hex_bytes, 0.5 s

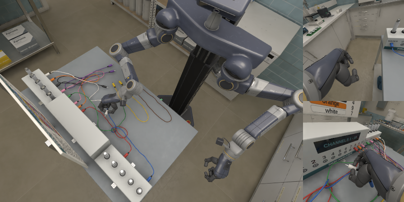R -166 903 398, -19 90 -39, -97 -11 21, 2, tips 18 34 107, 19 57 109, 7 45 63, -10 43 56, -22 42 51. L 340 853 98, -42 91 6, 13 0 99, 10, tips 17 -29 106, 18 -64 108, 7 -44 74, -10 -40 66, -21 -39 60. Base. Camera 982, 9 88 47, 100 -10 0

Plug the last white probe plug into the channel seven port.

7A3AC68645BA767BACFFF800800800800800800800800800800800800800800800800800800800800800E62800800800800800800800800800800800800800800800800800800
